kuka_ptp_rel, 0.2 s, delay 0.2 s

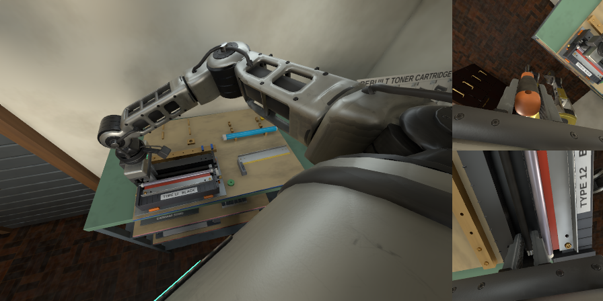R joints 86 9 -110 81 -90 71 6, 445 -4 51, -1 -2 -100, -91 41 0, 16. L joints 122 61 -88 115 -62 110 -120, 336 249 370, 0 0 -100, 0 -100 0, 33. Torso joints 473. Base. Head -38 51. Camera 100 -46 500, 50 -38 -78, -61 -79 0

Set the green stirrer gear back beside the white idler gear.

R: PTP_REL {A1 2.15, A2 3.52, A3 0.58, A4 5.00, A5 0.49, A6 1.06, A7 1.06}
L: PTP_REL {A1 0.00, A2 -0.05, A3 0.00, A4 -0.02, A5 0.00, A6 0.00, A7 0.02}
L: GRIP(0.3)
